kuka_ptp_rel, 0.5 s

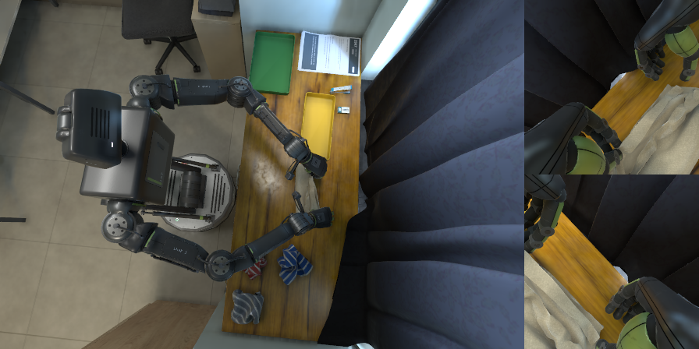R joints 82 21 -97 55 -107 39 -152, 694 -117 812, 5 5 -100, 96 28 6, 35, tips 14 22 124, 21 72 125, 4 72 125, -13 72 121, -28 74 110. L joints 74 17 -78 64 52 -54 35, 664 45 832, 4 -4 -100, -95 30 -6, 0, tips 16 -42 123, 22 -56 126, 4 -53 124, -13 -49 122, -27 -50 109. Torso joints 355. Base. Camera 467 -190 1922, -2 20 -98, 100 8 0

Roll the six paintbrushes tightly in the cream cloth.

R: GRIP(35.4)
L: PTP_REL {A1 -0.82, A2 2.34, A3 -0.13, A4 5.58, A5 -1.99, A6 -1.61, A7 3.33}
